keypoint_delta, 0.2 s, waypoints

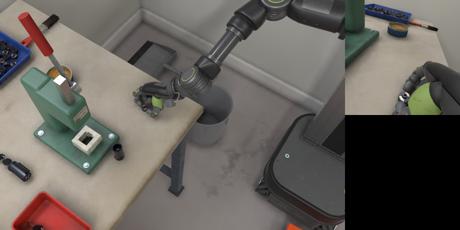R -76 964 563, -33 88 -34, -71 0 70, 14, tips 19 30 97, 21 70 98, 6 50 71, -12 46 64, -26 44 58. Camera 965, 1 87 49, 100 -1 0

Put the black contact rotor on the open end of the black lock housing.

R500500501496499502502499496t500501500i500495500m500500499r500501500l500500500
